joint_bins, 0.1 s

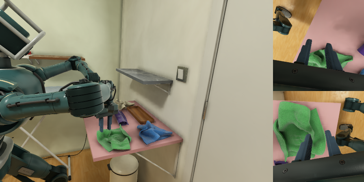R joints 107 37 -104 109 102 -82 -35, 419 -125 110, 0 0 -100, -97 -26 0, 31. L joints 109 28 -105 112 104 -79 5, 387 70 115, 0 0 -100, 97 26 0, 31. Torso joints 331. Base. Camera 257 -806 490, 41 88 -26, 91 -40 7

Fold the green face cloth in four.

128 128 128 128 128 128 128 71 128 128 128 128 128 128 128 72 128 127 119 128
